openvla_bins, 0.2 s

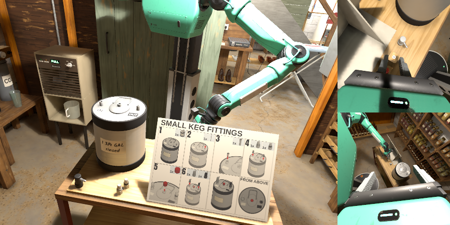R -158 -607 915, 42 89 -17, -46 4 -89, 110. L 89 135 944, -55 78 31, -22 -49 84, 31. Base. Camera 687, 8 -87 -49

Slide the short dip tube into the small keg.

128 128 128 128 128 128 255 127 137 133 129 128 128 72 128 128 128
